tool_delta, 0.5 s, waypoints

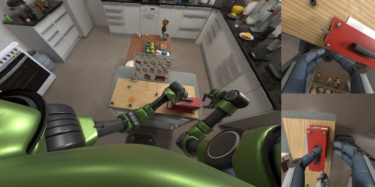R 486 662 269, 0 100 0, 1 0 -100, 29, tips 0 -24 145, 12 23 146, -12 23 146. L 291 723 307, 0 100 0, 99 0 17, 19, tips 0 19 145, 12 -16 146, -12 -18 147. Base. Head 8 62. Camera 1825, 0 88 47, 100 0 0

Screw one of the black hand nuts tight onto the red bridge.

R500500500500500500499t500500500i500499500m500500500 L521500505504498500485t500489496i500509497m500511497 B500500500
